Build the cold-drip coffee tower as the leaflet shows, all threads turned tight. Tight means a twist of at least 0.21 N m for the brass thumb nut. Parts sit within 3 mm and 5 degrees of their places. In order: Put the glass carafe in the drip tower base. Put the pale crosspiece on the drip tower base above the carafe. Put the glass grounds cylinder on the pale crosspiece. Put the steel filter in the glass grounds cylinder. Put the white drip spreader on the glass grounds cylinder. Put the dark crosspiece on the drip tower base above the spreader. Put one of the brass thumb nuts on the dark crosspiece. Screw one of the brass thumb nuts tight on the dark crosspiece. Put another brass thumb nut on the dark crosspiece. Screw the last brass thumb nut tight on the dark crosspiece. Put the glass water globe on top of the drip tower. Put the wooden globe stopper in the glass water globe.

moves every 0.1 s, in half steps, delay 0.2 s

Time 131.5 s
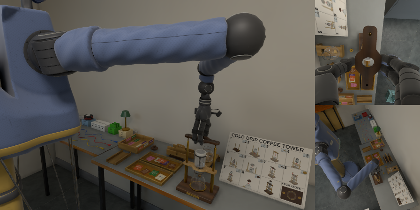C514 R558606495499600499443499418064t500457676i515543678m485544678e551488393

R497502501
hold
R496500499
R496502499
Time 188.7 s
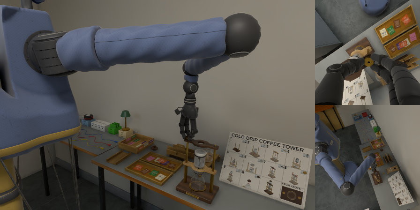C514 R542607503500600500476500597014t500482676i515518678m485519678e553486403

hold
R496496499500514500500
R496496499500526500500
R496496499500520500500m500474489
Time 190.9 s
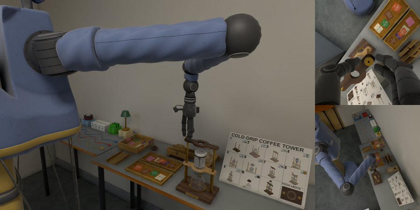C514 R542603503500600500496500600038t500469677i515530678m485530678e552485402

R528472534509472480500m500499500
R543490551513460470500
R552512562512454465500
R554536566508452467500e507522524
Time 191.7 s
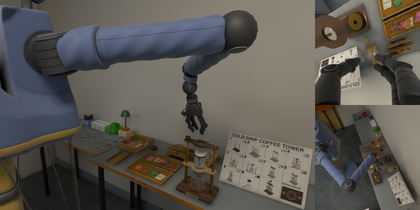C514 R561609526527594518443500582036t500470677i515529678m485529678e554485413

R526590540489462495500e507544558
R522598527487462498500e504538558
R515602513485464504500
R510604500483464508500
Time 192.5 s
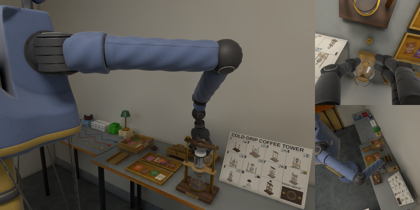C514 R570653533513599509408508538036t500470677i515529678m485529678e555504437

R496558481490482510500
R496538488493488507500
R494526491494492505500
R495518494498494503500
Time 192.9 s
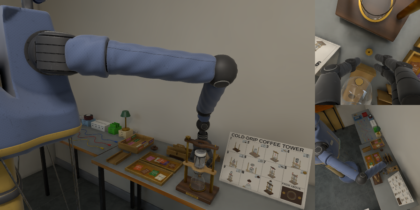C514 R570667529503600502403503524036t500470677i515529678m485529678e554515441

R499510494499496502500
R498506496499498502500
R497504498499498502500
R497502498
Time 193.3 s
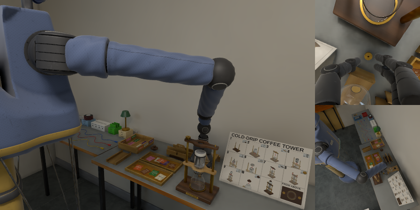C514 R569670528501600501402500520036t500470677i515529678m485529678e554517443

hold
hold
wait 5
R498500499
R497504498
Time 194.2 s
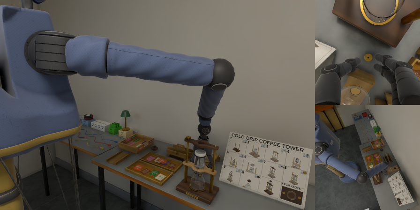C514 R569671528500600500402500520036t500470677i515529678m485529678e554517443

R498506496
R497506498
R498506499
R497506501
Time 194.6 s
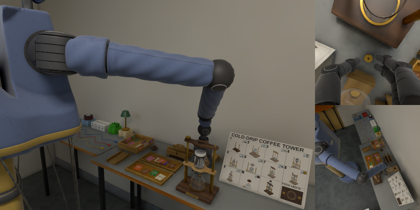C514 R569673527500600500402500520036t500470677i515529678m485529678e553519443

R497506501
R497506501
R497504501
R497504501
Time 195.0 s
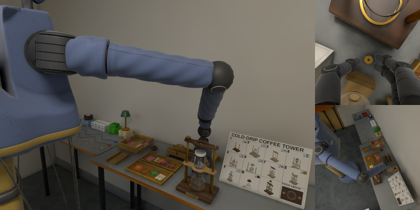C514 R570675527500600500402500520036t500470677i515529678m485529678e553520444

R497506501
R496508499
R497506501e498506518
R498502499e499506516
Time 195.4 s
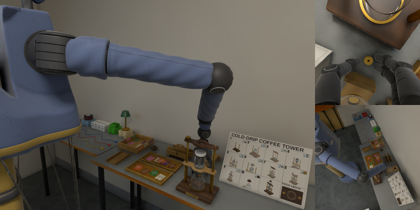C514 R569677527500600500402500520036t500470677i515529678m485529678e553522444

R498498499500500500500
R497500498
hold
R497500501
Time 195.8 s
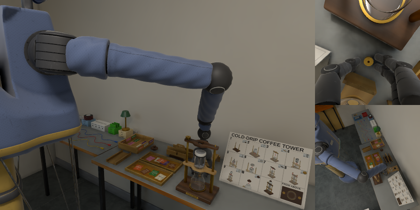C514 R569678527500600500402500519036t500470677i515529678m485529678e553521445

hold
R497496501
hold
hold
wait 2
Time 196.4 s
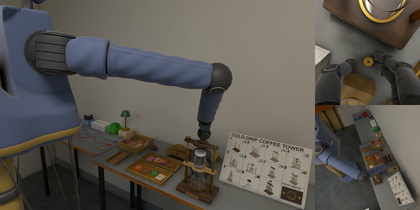C514 R569679527500600500402500520036t500470677i515529678m485529678e553522445

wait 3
R498496499t500504500i500495500m500496500
Rt500505500m500495500
Rt500505500i500494500m500495500
Rt500505500i500494500m500495500
Rt500505500i500495500m500495500
Rt500505500i500494500m500495500
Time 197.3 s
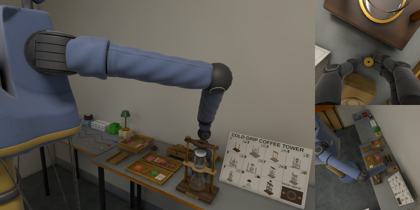C514 R570678527500600500402500520026t500475677i515523678m485524678e553522445

Rt500505500i500494500m500495500
Rt500501499i500498499m500499499
R497496501t500504498i500497498m500497499
Rt500507497i500495497m500496498
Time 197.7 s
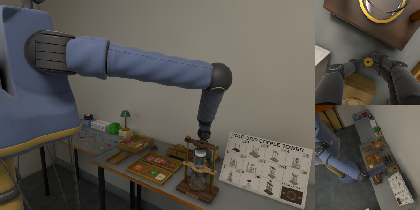C514 R570678527500600500402500520019t500478677i515519679m485520678e553521445

Rt500508497i500494498m500495498
hold
hold
hold
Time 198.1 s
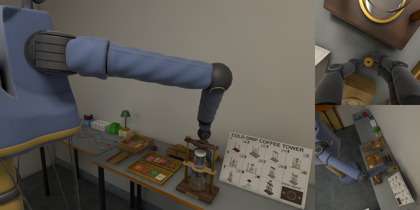C514 R569678527500600500402500519017t500479676i515519678m485520678e553521445

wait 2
R497496498
hold
R498496499
hold
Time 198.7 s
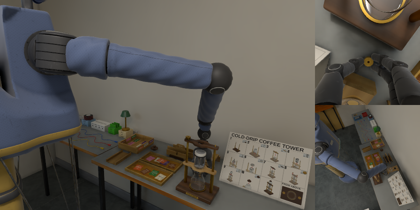C514 R569678527500600500402500520017t500479676i515519678m485520678e553521445

hold
R497480501
R500460500499496497500
R504440501502482494500
R507424505504464491500e507470461
R515408506506446485500
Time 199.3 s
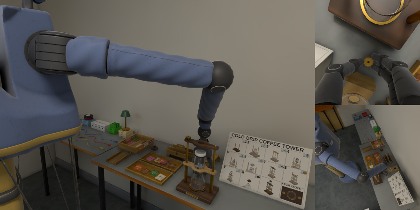C514 R570673527501600500401501516017t500479676i515519678m485520678e554516442

R522400503505434479500
R524394504502426475500
R521396502499422473500e504456445
R519394496495422472500e501456442
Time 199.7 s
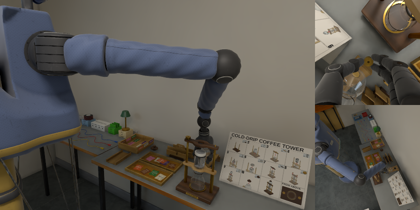C514 R575653528513599508405515473017t500479676i515519678m485520678e555503432

R516396487491422474500e498448446
R514398480487424477500e496458442
R509400472481424478500e493460439
R506398463479424478500e491450443
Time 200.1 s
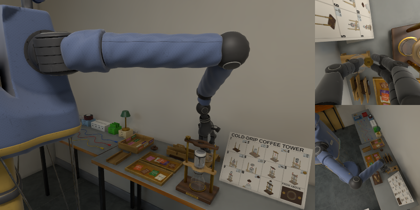C514 R580630527526595515441528424017t500479676i515519678m485520678e555492418

R502400458476426481500e490462437
R496410449473424486500e489480432
R494424438470424491500e487478438
R490438430468424497500e485470444
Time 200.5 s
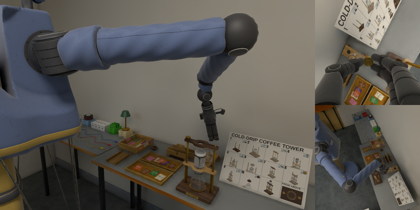C514 R581609518530594517498519402017t500479676i515519678m485520678e552484403

R483458425469424503500e484476448
R479478420470424509500e485484451
R478490419471426514500
R477504424476434517500
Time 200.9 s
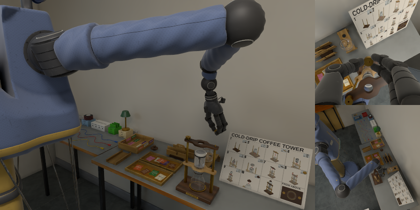C514 R579597502523597512554498416017t500479676i515519678m485520678e549478390

R479512432482446516500
R481514446485460514500
R483510462489470512500
R488506475492480509500
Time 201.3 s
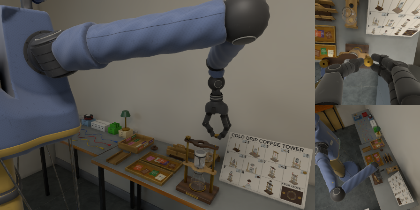C514 R574599486508600504587495451017t500479676i515519678m485520678e547478382

R491504482494486505500
R492502487497490505500
R494500491498494503500
R495500494
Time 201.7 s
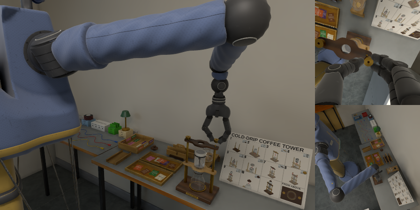C514 R572601481502600500594499465017t500479676i515519678m485520678e546479381

R495500497499498502500
hold
hold
hold
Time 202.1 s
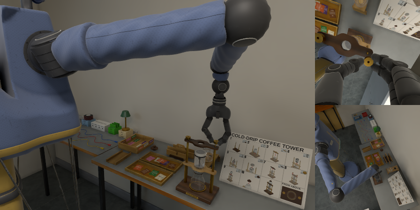C514 R571602479500600499594500467017t500479676i515519678m485520678e547479382

hold
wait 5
R498498511e504496512
R498502521e507496522
R500502522e507498522
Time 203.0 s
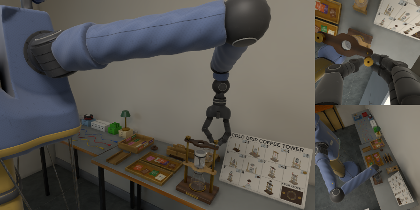C514 R572602480500600499594500467017t500479676i515519678m485520678e547478383

R499504516
hold
R496500499
hold
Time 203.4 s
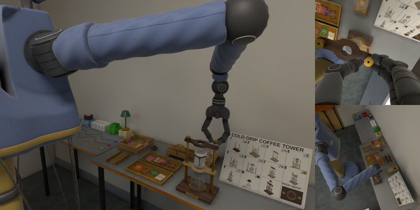C514 R572603484500600499594500467017t500479676i515519678m485520678e548478387

hold
hold
hold
hold
R497496501
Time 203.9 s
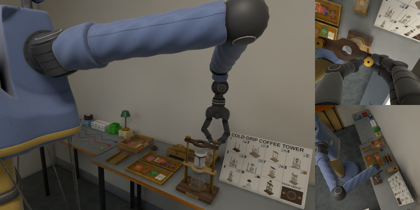C514 R572604483500600499594500467017t500479676i515519678m485520678e548478386

Ri500493498
R497498501
R497500501
R497500501
R497500501
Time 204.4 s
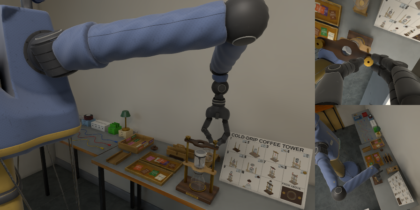C514 R572604483500600499594500467017t500479676i515519678m485520678e548478387

R496500499
R496502499
R496502499
R497504501
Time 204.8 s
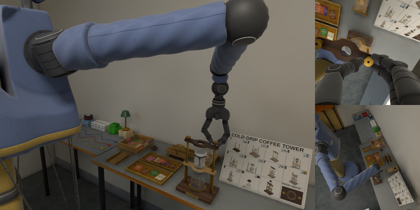C514 R572605483500600499594500467017t500479676i515519678m485520678e548479387

R497504501
R497502501
R496500502
hold
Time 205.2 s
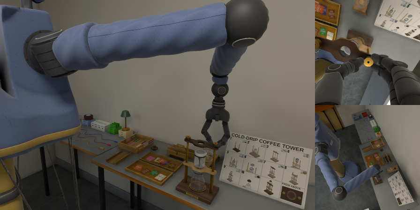C514 R572606483500600499594500467017t500479676i515519678m485520677e548479387

R497496501
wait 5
R496498502501540498500
R496498502503580499500t500507498i500493497m500494499
R499498502503592499500e500512493
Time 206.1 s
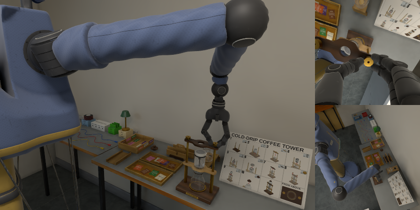C514 R572606483500600499593500463017t500479676i515519678m485520678e548480386

R499498502500594500500
R496498502500594500500
R497498501500592500500
R497498501502592501500e501512496
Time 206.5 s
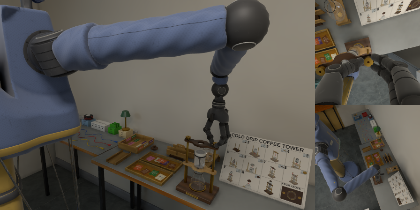C514 R572606484500600500546500411017t500480676i515519678m485520678e548483386

R497498501503594499500
R497498501501594498500
R498498499500594500500e502512501
R498498499500592500500
